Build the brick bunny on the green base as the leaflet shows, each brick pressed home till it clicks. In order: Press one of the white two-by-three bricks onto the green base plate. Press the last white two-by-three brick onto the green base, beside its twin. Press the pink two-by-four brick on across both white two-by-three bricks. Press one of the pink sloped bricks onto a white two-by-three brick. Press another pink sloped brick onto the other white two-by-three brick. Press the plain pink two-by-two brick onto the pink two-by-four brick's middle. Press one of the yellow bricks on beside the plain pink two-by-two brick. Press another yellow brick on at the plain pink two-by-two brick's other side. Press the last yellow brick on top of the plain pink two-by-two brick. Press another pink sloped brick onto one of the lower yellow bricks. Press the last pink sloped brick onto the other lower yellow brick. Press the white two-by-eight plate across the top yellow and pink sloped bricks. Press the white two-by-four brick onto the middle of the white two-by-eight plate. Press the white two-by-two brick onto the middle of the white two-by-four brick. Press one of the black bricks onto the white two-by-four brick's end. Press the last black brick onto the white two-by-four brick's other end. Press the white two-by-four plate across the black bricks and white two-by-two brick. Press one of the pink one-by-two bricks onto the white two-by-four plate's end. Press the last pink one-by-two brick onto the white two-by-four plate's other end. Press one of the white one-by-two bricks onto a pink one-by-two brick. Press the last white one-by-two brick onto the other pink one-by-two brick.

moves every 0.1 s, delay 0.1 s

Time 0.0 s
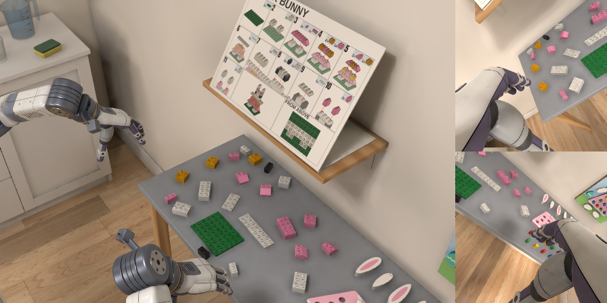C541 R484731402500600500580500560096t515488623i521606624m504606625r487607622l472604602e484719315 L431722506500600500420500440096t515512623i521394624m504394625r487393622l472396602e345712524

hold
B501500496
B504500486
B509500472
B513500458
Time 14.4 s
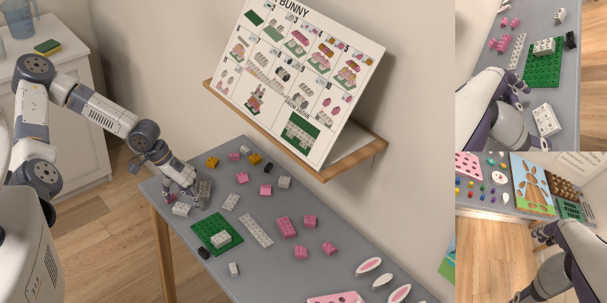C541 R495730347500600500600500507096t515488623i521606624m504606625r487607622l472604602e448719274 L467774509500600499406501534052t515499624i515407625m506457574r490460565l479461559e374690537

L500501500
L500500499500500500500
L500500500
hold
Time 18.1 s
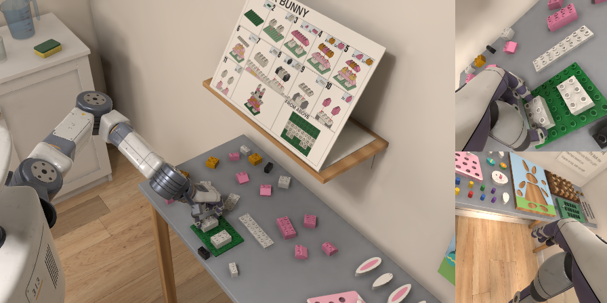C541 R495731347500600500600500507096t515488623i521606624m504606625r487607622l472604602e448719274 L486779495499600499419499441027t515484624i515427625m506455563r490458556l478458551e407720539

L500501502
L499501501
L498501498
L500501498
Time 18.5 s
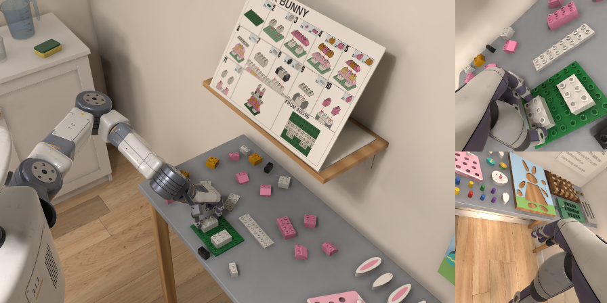C541 R495731347500600500600500507096t515488623i521606624m504606625r487607622l472604602e448719274 L486779495500600499419499441027t515484624i515427625m506455563r490458556l478458551e406720539

L502501498
L502501500
L500503502
L500508502
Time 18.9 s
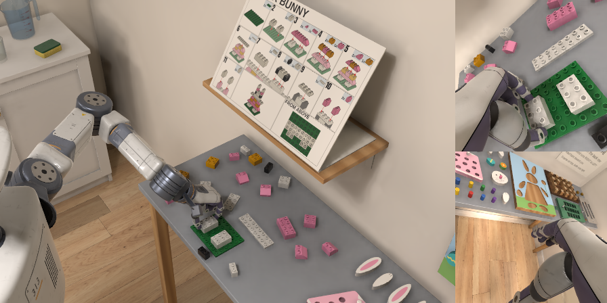C541 R495731347500600500600500507096t515488623i521606624m504606625r487607622l472604602e448719274 L486779495500600499419499441027t515484624i515427625m506455563r490458556l478458551e407720539

L500513501
L500514500
hold
L499510501
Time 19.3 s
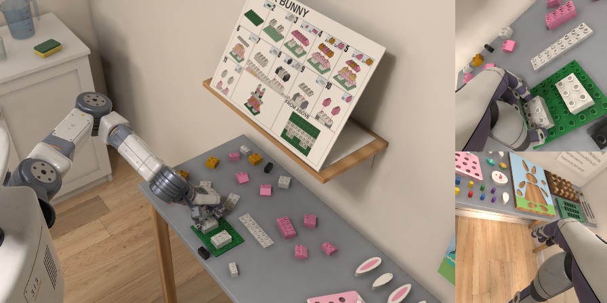C541 R494731347500600500600500507096t515488623i521606624m504606625r487607622l472604602e448719274 L486781495501600499419500441028t515484624i515428625m506455563r490458556l478458551e407720539

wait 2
L500506501t501488499i501512498
L500502500t500501500i500501500
L501501500t500502500i500498500
L500499500t500504500i500496500
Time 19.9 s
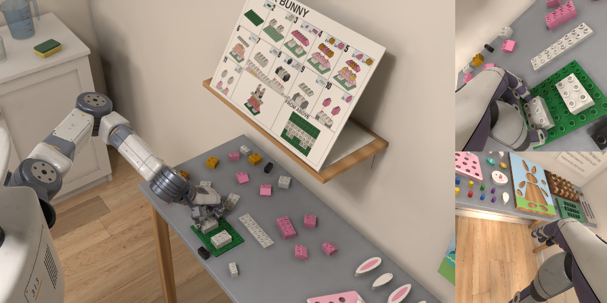C541 R495731347500600500600500507096t515488623i521606624m504606625r487607622l472604602e448719274 L486780495500600499419499441029t515485624i515427625m506455563r490458556l478458551e407721539

L501492500t500507500i500490500m500501503r500501502l500501502
L504484500t500507500i500490500m500500506l500502504
L516483499500503500500t500502500m500501507r500501506l500501503e509497499
L531485498500505500500m500500506r500501504l501502503e519502496
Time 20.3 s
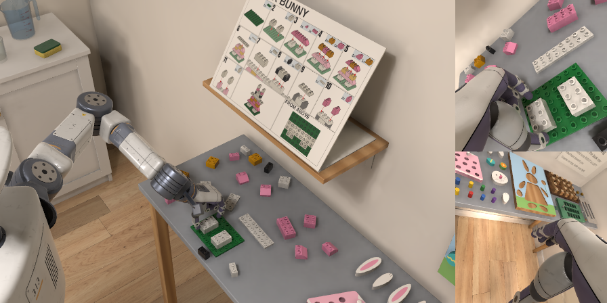C541 R495731347500600500600500507096t515488623i521606624m504606625r487607622l472604602e448719274 L487777495500600499419499441040t514492624i515418625m506456566r490459558l478460553e407720539

L544488498500507500500m500500505l501502503
L550491498500509500500r500500502l501501503
L553496498500510499500m500500502r500500502
L553500499501510499500r500500502
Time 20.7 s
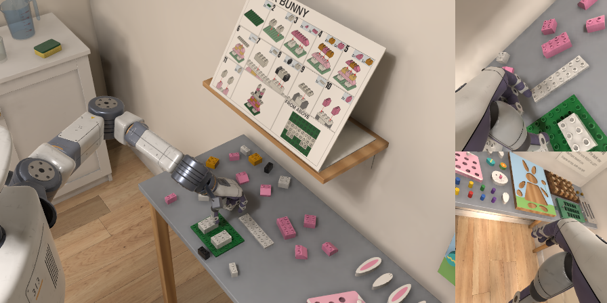C541 R495731347500600500600500507096t515488623i521606624m504606625r487607622l472604602e448719274 L503772494499600499414499449040t515491624i515416625m506456573r490460562l479462557e417722536

L554502499501509499500r500500502l500500501
L554502498500509499500r500500502l500500501e535506481
L552503497500509499500r500500502l500500501e534504480
L547504497501507499500e530504480
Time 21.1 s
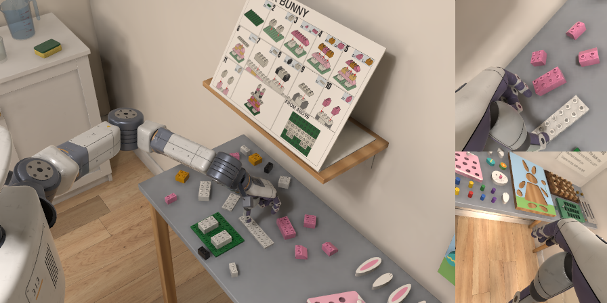C541 R495731347500600500600500507096t515488623i521606624m504606625r487607622l472604602e448719274 L525772494499600499408499461040t515491624i515416625m506456574r490460565l478461559e432727529

L534507498501505499500
L520509499500503499500
L508507500
hold
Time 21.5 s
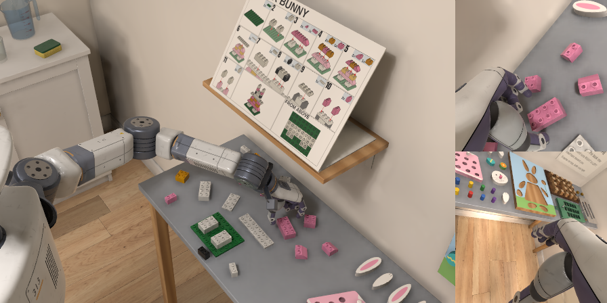C541 R495731347500600500600500507096t515488623i521606624m504606625r487607622l472604602e448719274 L540775494499600500405499469040t515491624i515416625m506456574r490460566l478461559e442728523

hold
hold
L499510499t500488500i500513500
L499519499
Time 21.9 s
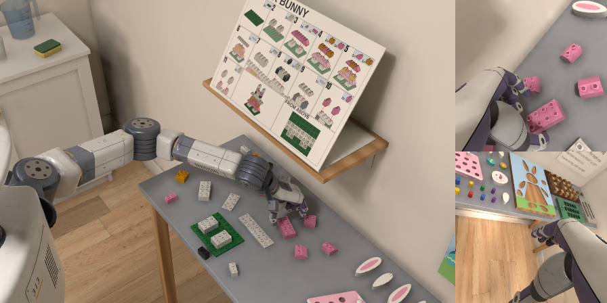C541 R495731347500600500600500507096t515488623i521606624m504606625r487607622l472604602e448719274 L541776493500600500405500469040t515491624i515416625m506456574r490460566l478461559e442729522

L499519500501500500500t500489500i500512500
L500511500t500491500i500511500
Lt500492500i500511500
L500502500t501491500i501511500
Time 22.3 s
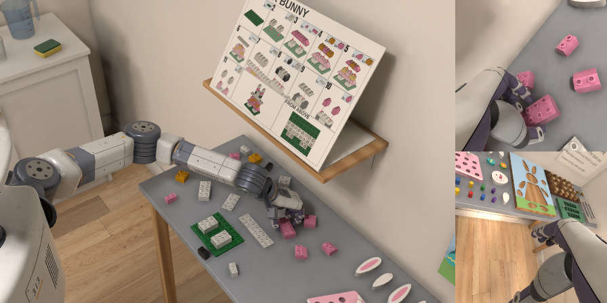C541 R495731347500600500600500507096t515488623i521606624m504606625r487607622l472604602e448719274 L541782493500600501405500469020t514478624i515430625m507456574r490460566l478461559e442731522

Lt501498499i501504499
Lt501489497i502511496m500500498r500499498l501499499
Lt502480494i503519493m500500497r500500497l501499497
L499499500t502477493i503521492m500500497
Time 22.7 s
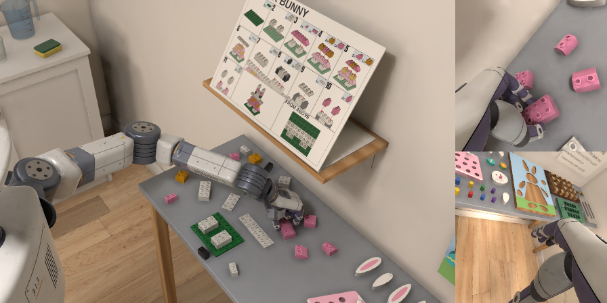C541 R495731347500600500600500507096t515488623i521606624m504606625r487607622l472604602e448719274 L541782493500600501405500469016t515477624i515434625m507456573r490460566l479461559e442731522

L495492500t502476493i503522492m500500497r500500497l501500497
L489484500500499500500t502477493m500500497r500500497
L475477499500495500500m500500497l500500498
L460475498499492500500m500500497r500500497l500500498
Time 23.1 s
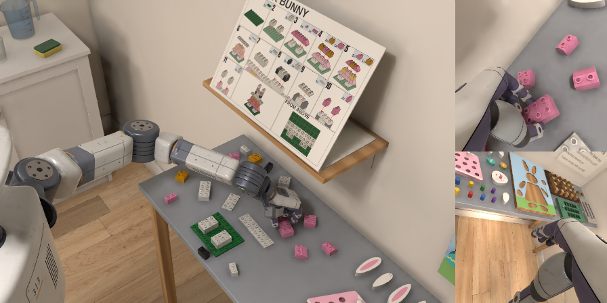C541 R495731347500600500600500507096t515488623i521606624m504606625r487607622l472604602e448719274 L538779493500600501405500469015t515475624i515435625m507456569r490460562l479461555e440730523

L450479497499490500500e472487521
L446485497500489501500m500500497r500499497l500499498
L443492496500489501500
L443498495500489501500m500500497r500499498l500499498
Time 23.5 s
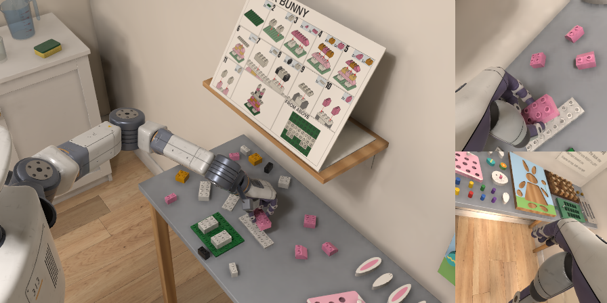C541 R495731347500600500600500507096t515488623i521606624m504606625r487607622l472604602e448719274 L520770492501600500410501456015t515475624i515435625m507456566r490460559l479460553e429726531

L445500495500490501500
L450501495499491501500
L466506496499494501500m500499499r499499499l500499499
L482510498500497501500
